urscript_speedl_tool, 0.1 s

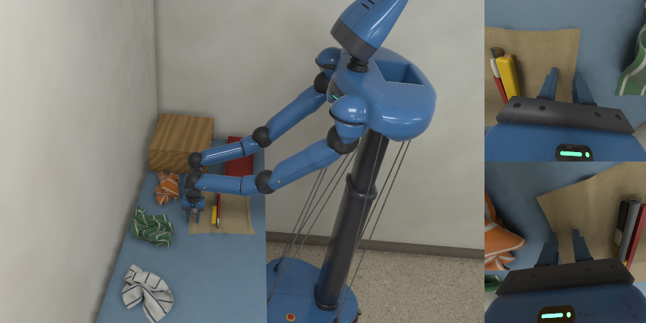R -111 1385 1578, 0 100 0, 100 0 -3, 30. L -105 1386 1432, 0 100 1, -100 0 3, 31. Base. Camera 2245, 5 59 81, 100 -9 0

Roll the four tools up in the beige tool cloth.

speedl(in_tool([0.000, -0.002, 0.024, 0.00, 0.00, 0.00]), a=5) # right
rq_move(174) # right
speedl(in_tool([-0.004, 0.002, 0.022, 0.00, 0.00, 0.00]), a=5) # left
rq_move(171) # left
set_base([0.000, 0.000, 0.00])
